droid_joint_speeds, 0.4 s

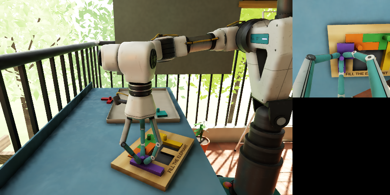R joints 91 -11 -86 63 -99 92 42, 501 252 42, -2 0 -100, -85 -52 2, 9, tips 0 -10 199, 10 6 199, -10 6 199. Torso joints 231. Base. Camera 465 691 386, 5 -94 -33, -100 -5 0

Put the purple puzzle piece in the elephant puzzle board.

[-0.02, 0.00, -0.02, 0.00, -0.01, -0.02, 0.00, 1.00, 0.000, 0.000, 0.000, 0.000, 0.000, 0.000, 0.000, 0.000, 0.000, 0.000, 0.000, 0.000, 0.000]
